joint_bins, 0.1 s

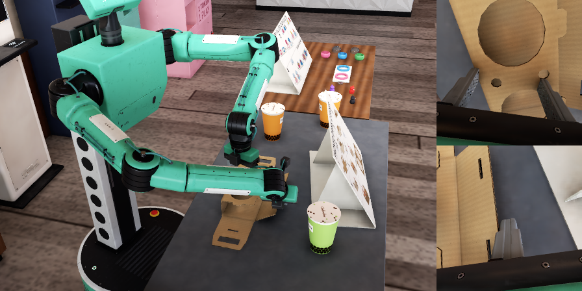R joints 79 17 -95 57 -58 61 -80, 723 -6 37, -9 60 -79, 96 26 9, 0. L joints 95 15 -108 93 92 -72 -19, 569 -9 76, 3 -1 -100, 99 -12 3, 82. Torso joints 603. Base. Camera 1228 -1093 1028, -48 69 -54, 84 54 -5

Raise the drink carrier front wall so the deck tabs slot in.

130 131 128 135 127 127 132 0 128 128 128 128 128 128 128 192 128 128 128 128
